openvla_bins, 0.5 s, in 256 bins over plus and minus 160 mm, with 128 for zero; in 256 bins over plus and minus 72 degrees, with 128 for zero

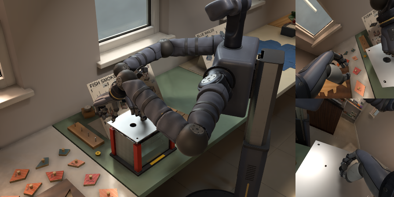R -24 79 1482, 15 82 56, 46 44 -77, 14, tips 14 31 124, 24 61 125, 6 60 125, -10 43 56, -22 41 51. L -149 72 1277, 2 85 52, 86 25 -44, 22, tips 15 -28 124, 24 -66 125, 7 -66 125, -10 -40 66, -22 -39 60. Base. Camera 1062, -1 -85 -53

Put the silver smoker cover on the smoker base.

128 132 130 126 128 129 1 128 128 128 128 128 128 128 128 128 128 128 128 128 128 128 128 128 128 128 128 128 60 128 128 128 128 128 128 128 128 128 128 128 128 128 128 128 128 128 128
